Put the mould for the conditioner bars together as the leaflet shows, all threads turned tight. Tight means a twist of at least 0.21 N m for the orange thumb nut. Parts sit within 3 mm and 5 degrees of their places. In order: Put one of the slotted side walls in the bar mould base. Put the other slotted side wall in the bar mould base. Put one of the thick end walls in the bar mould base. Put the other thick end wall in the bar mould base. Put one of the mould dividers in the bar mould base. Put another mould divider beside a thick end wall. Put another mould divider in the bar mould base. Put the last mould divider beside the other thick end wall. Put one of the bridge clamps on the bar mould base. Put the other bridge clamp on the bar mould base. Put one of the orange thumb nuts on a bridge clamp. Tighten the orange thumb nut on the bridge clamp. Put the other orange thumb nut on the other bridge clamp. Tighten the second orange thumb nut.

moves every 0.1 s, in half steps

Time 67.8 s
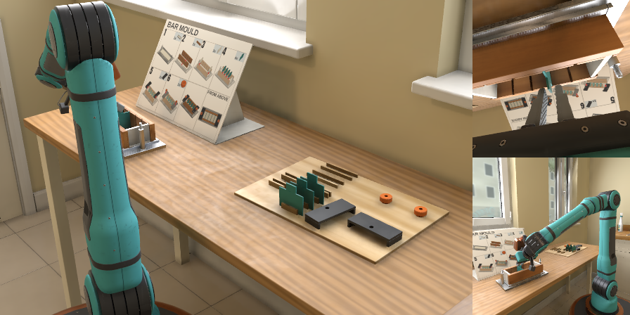C526 R412675693562566543444499583015

R540426459500514500500
R569444433500524500500
R590464415500530500500
R599482407498532499500
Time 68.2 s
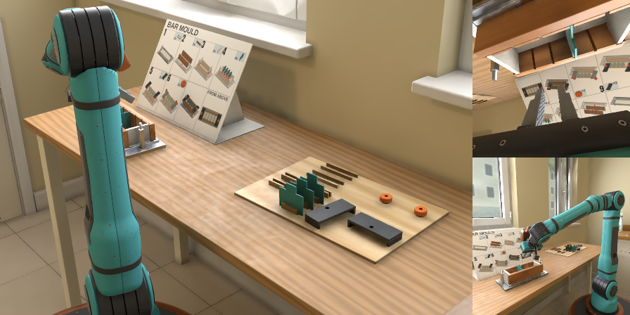C526 R424667682567566534455499589022

R602494405498534499500
R602498404500534500500
R602500403500536500500
R602500402500536500500
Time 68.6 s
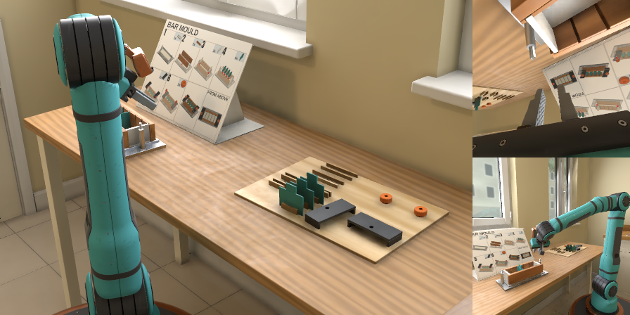C526 R442666666572566520474499597022

R599502404498536499500
R599502402498534500500
R599502404498534500500
R601500402500534500500
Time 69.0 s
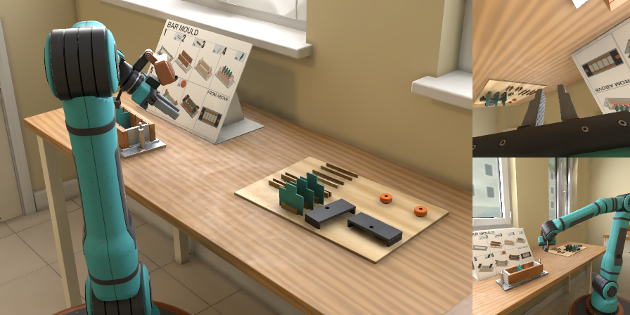C526 R459667650574567504495500600022

R600500404500536498500
R599502403500536498500
R598502404500536498500
R599502404500534500500
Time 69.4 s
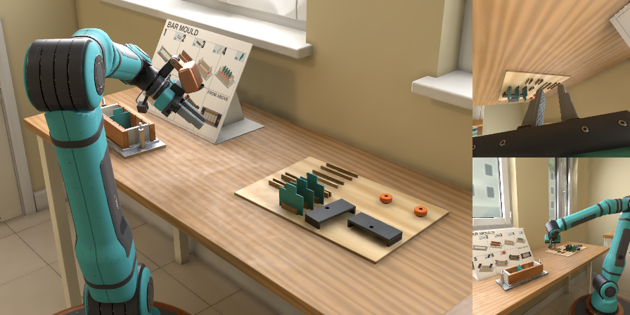C526 R477668633573567489516499599022

R598500404500534500500
R596500405500534500500
R597502405500534498500
R597502403498534499500
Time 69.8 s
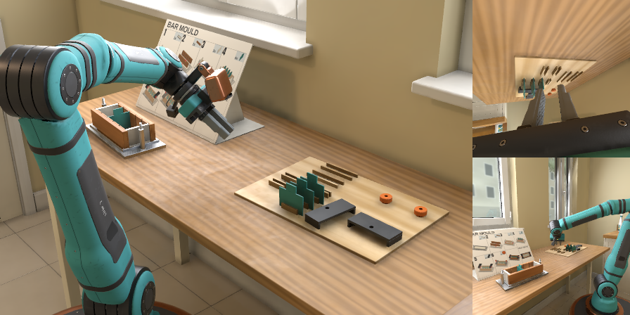C526 R494668617569568475535499594022

R596502403499536498500
R595500405499536498500
R595500407499534498500
R595504406499534498500
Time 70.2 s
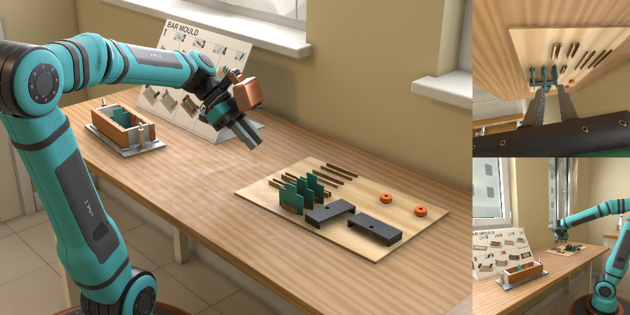C526 R511668600562568461554499584022

R595508405499534498500
R591516410499534498500
R587528416499530498500
R570538431499524498500
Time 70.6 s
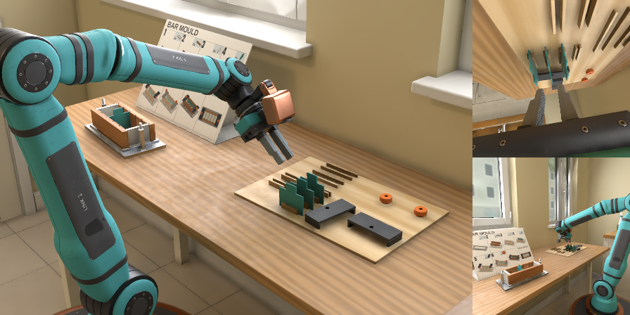C526 R527672585553568450569499572022

R547544454499516499500
R523536475499510499500
hold
hold
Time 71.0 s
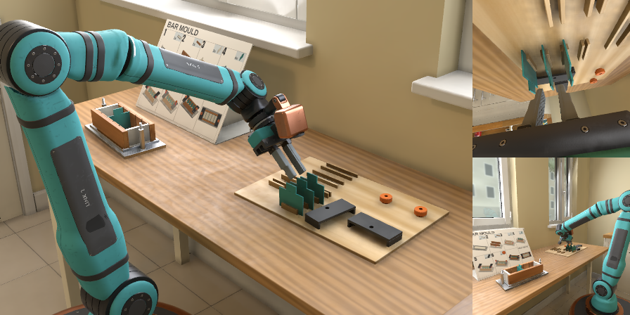C526 R531678581550568446573500568022

hold
hold
hold
hold
R500498500
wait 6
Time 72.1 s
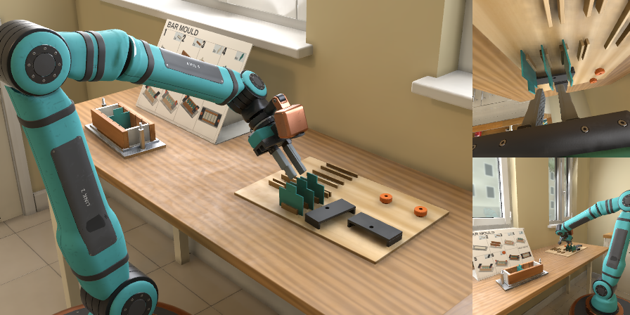C526 R532678581550567446573500568022

R504516493
R511534485
R518546481
R516542482
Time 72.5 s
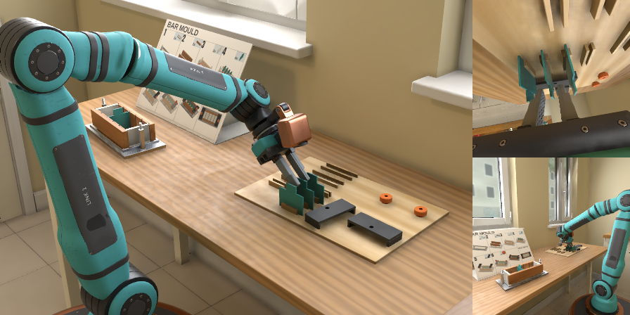C526 R534684579550567446573500568022

R509528487
hold
hold
R499498501500500500478
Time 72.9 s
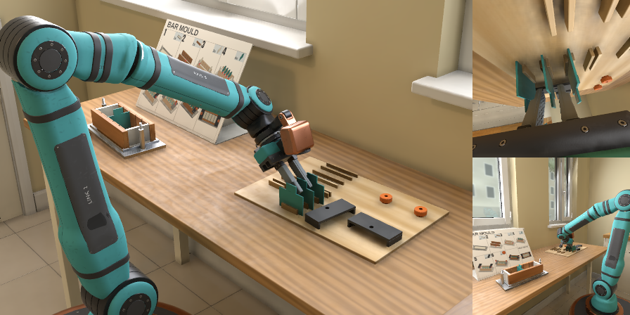C526 R535686577550567446573500568022

hold
hold
R499498499
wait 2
R499470499
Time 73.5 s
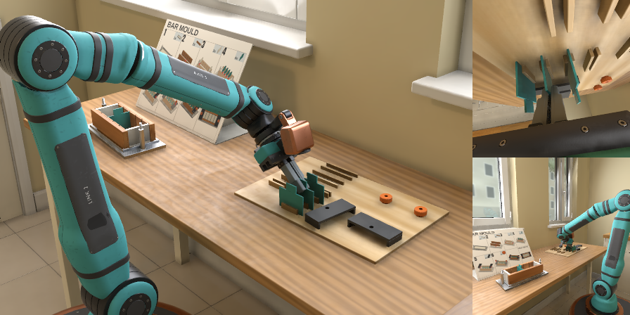C526 R535687578550567446573500568002

R497438500500498500500
R488410508500496500500
R474402519500490500500
R453412541500482500500
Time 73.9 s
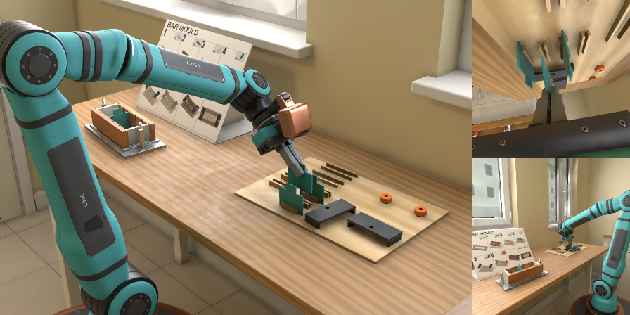C526 R533674579551568447572500570002

R433426560501474501500
R414450575501470501500
R406470584501466501500
R403486587501464502500
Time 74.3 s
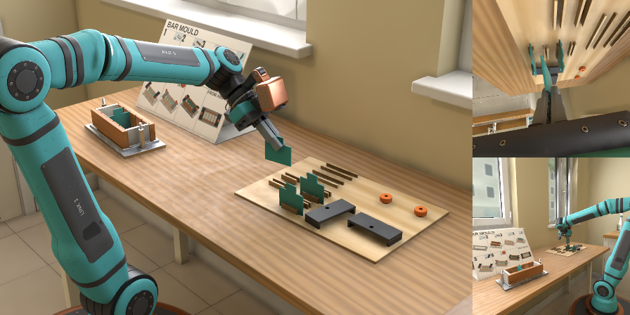C526 R520664591560568457559500581002

R403494588501462502500
R402498588502462503500
R399500590502464503500
R399500588502464504500
